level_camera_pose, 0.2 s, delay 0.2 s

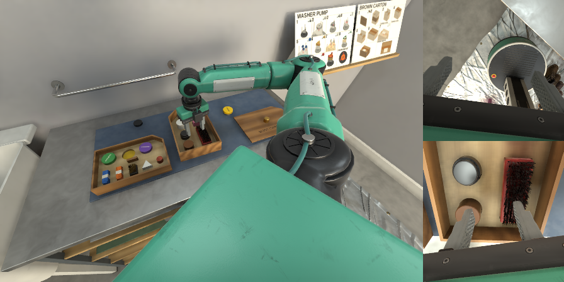R -72 473 457, 0 100 0, 84 0 54, 54. L -514 222 -57, 0 100 0, 64 0 76, 110. Base. Head -50 50. Camera 567, -1 77 64, 100 1 0
R482618364500600500584500554054 L371555236500600500564500576110 B500500500 E500500

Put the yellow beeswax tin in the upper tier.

R496618384500600500588500548054
